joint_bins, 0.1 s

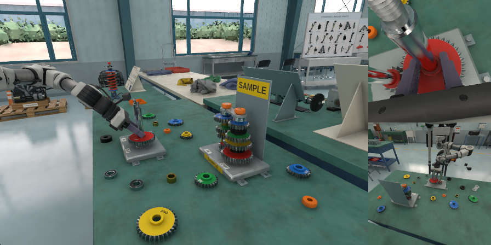R joints -61 87 105 140 146 64 -73, 686 -104 81, 66 -25 -71, -35 -94 0, 32. Torso joints 640. Base. Camera 382 -800 389, 56 75 -35, 79 -61 -3

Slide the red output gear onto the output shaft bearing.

129 125 131 128 133 131 125 1 128 128 128 128
